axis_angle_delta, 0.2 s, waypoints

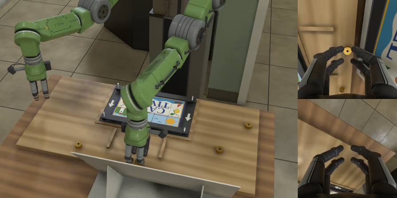R 531 -338 79, 0 0 -100, -80 -59 0, 17, tips 19 -17 147, 18 16 147, -18 16 146, -18 -16 147. L 665 98 61, 0 0 -100, 99 11 0, 17, tips 19 17 147, 18 -16 147, -18 -16 147, -18 17 146. Base. Camera 1394 403 1004, -70 -26 -66, -35 94 1

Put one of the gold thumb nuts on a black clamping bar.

right position: 0.0 0.0 0.0; gripper: 1.7; index: 0.0 0.0 0.0; middle: 0.0 0.0 0.1; ring: 0.0 0.0 0.0
left position: 0.1 0.2 -1.3; rotation: -0.98 -0.04 0.19 0.1; gripper: 1.7; thumb: 0.0 -0.1 0.0; index: 0.0 0.0 0.0; middle: 0.0 0.0 0.0; ring: 0.0 0.0 0.1
base: 0.0 0.0 0.0
